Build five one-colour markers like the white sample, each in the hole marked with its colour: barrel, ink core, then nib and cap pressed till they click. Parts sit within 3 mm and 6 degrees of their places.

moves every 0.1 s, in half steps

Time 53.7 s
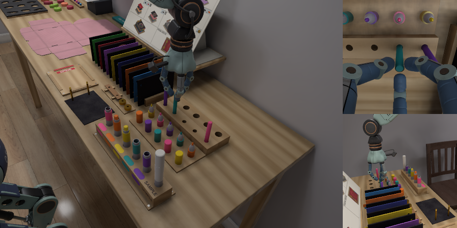C540 R511614410500600500486500599016t500484646i513507647m486508647e441508384

R500510500t500504500i495497499m504497500
R500504500t500504500i495497500m504497500
Rt500499500i500500501m503499500
Rt500503498i495497497m505497497
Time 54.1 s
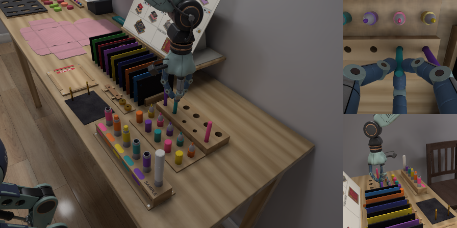C540 R511615410500600500486500599009t500486647i510506648m489506647e441509385

Rt500508496i490494493m510494494
R500498500t500511495i486492491m513493492
R500478500i487493492
R500452500i488493492
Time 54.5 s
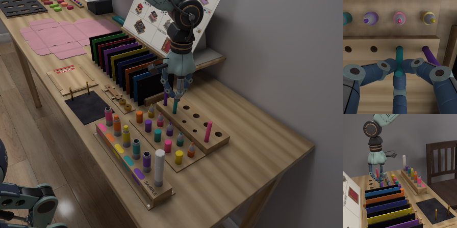C540 R511613410500600500486500599007t500487646i508505646m490506646e441508384

R498424496
R493406486m512493492
R479414459
R465438430
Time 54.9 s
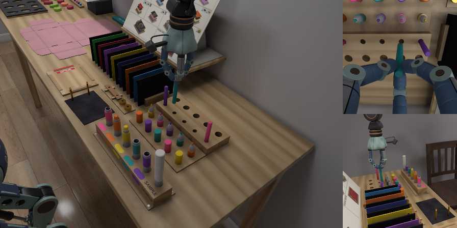C540 R509596406500600500486500599007t500488646i508505646m490506646e433499380

R458462411
R453478403
R451488401
R451494401
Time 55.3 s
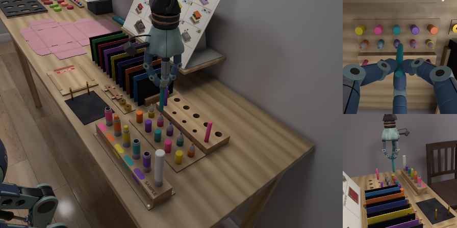C540 R499590386501600501486499599007t500488646i508505646m490506646e423489372

R453498401
R453500405
R458500415
R467500434
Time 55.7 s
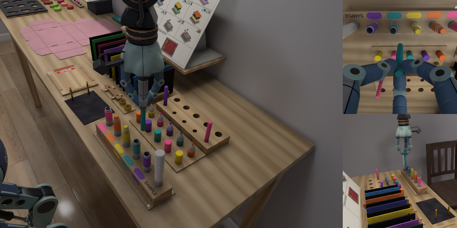C540 R490590365500600501486499599007t500488646i508505646m490506646e414484366

R481500463
hold
R500500500
hold
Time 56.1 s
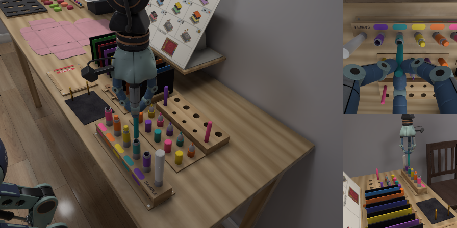C540 R487590360500600500486500599007t500488646i508505646m490506646e413483365

hold
R496504498498500496500
R494508496498500494500
R496510496
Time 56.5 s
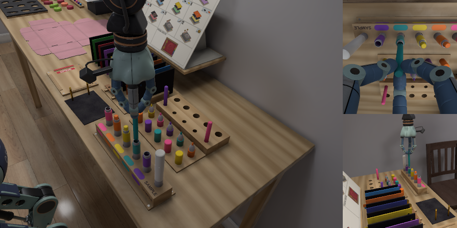C540 R487591360502600499486501599007t500488646i508505646m490506646e412483365

R498520498500500498500i489492492m511492493
R500542500
R500564500
R500578500
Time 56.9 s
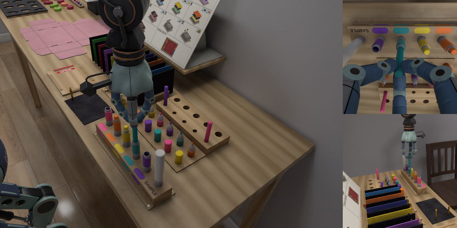C540 R486599360503600499486501599007t500487646i508505646m490505646e416484365

R502578500
R500560500
R498540500
R498518500
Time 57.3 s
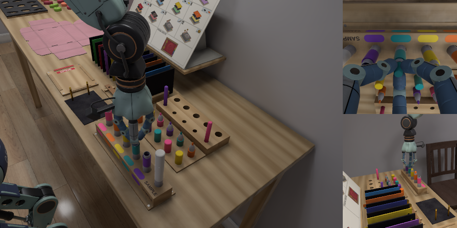C540 R486613360503600499486501599007t500487646i508505646m490505646e423489365

R500506500
hold
hold
Rt500505498i494496497m506497497
R498502500t500499500i499500500m501500500
